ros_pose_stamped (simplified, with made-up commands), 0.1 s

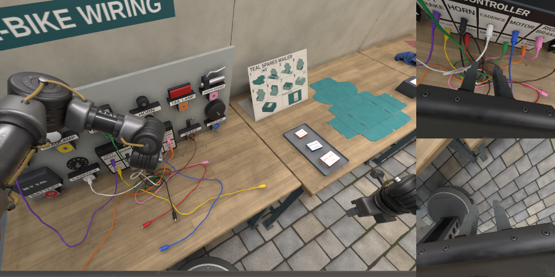R 321 -489 953, 10 1 -100, 10 -99 0, 28. L 516 240 959, 45 28 -84, 48 -88 -4, 28. Base. Head 0 52. Camera 125 0 1596, 62 0 -78, 0 -100 0
right_pose: {position: {x: 0.3211, y: -0.4890, z: 0.9535}, orientation: {x: -0.998, y: -0.050, z: -0.049, w: 0.002}}
right_gripper: {position: 0.0283}
left_pose: {position: {x: 0.5158, y: 0.2402, z: 0.9595}, orientation: {x: -0.932, y: -0.232, z: -0.265, w: 0.086}}
left_gripper: {position: 0.0283}
base: {forward: 0.0000, left: 0.0000, turn_left: 0.000}
head: {pan: 0.000, tilt: 0.900}

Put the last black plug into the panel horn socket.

right_pose: {position: {x: 0.3212, y: -0.4893, z: 0.9531}, orientation: {x: -0.998, y: -0.050, z: -0.049, w: 0.002}}
left_pose: {position: {x: 0.4812, y: 0.2214, z: 0.9658}, orientation: {x: -0.916, y: -0.318, z: -0.224, w: 0.101}}
base: {forward: 0.0001, left: 0.0000, turn_left: 0.000}
